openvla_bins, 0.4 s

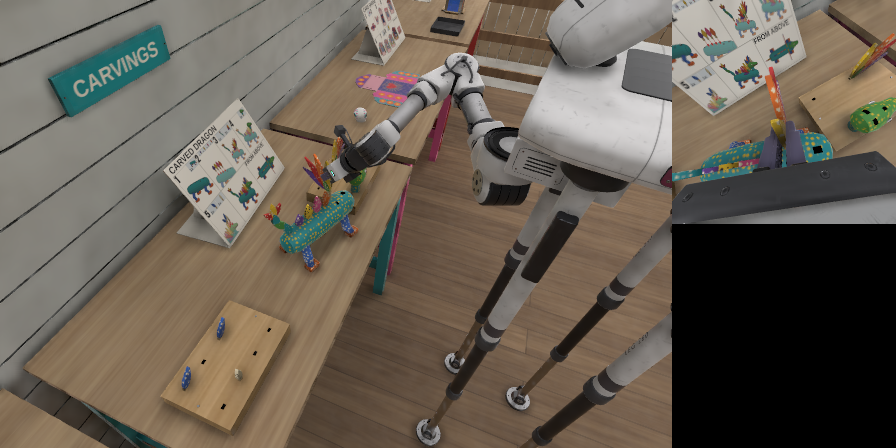R -26 -141 1138, -52 19 84, 66 -53 53, 7. Base. Camera 933, 2 -69 -72

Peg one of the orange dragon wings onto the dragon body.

128 134 134 128 128 128 0 128 128 128
